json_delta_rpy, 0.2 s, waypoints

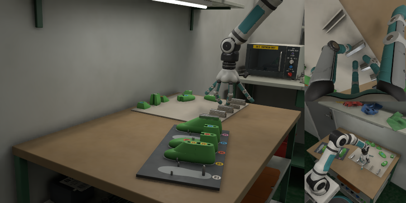R 603 -63 62, 0 -1 -100, 0 100 -1, 43, tips 0 -29 147, 109 -35 133, 18 24 147, -17 24 147, -113 -37 129. Base. Camera 135 1314 385, 52 -82 -23, -84 -54 3

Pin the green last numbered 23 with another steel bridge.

{"arm": {"position": {"x": 0.0, "y": 0.1, "z": -2.8}, "rotation": {"roll": 0.2, "pitch": 0.0, "yaw": -0.4}, "grip": 0.24, "thumb": {"thumb_x": 0.0, "thumb_y": 3.0, "thumb_z": 0.0}, "index": {"index_x": 2.4, "index_y": -1.4, "index_z": -2.7}, "middle": {"middle_x": -2.0, "middle_y": -3.0, "middle_z": 0.0}, "ring": {"ring_x": 2.0, "ring_y": -3.0, "ring_z": 0.0}, "little": {"little_x": 0.3, "little_y": 0.0, "little_z": -0.6}}, "base": {"forward": -0.1, "left": -0.1, "turn_left": 0.0}}
